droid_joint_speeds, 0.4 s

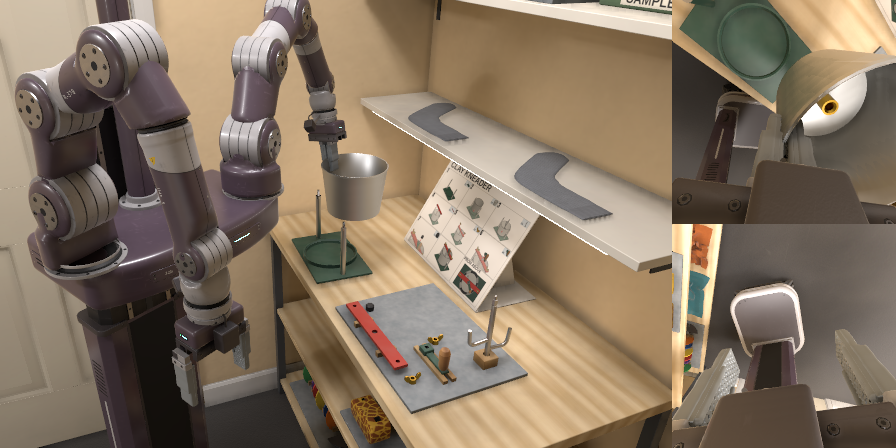R joints -10 6 45 115 0 14 9, 317 -144 260, 0 0 -100, 0 -100 0, 94. L joints 110 22 30 89 14 43 -28, -40 570 313, 17 0 -98, 98 5 17, 8. Torso joints 862. Base. Camera 894 -563 882, -56 69 -45, 78 63 1

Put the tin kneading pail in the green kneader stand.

[0.00, 0.00, 0.00, 0.00, 0.00, 0.00, 0.00, 0.00, 0.38, 0.28, -0.11, -0.31, -0.03, 0.16, -0.04, 1.00, 0.000, 0.000, 0.000, 0.000]
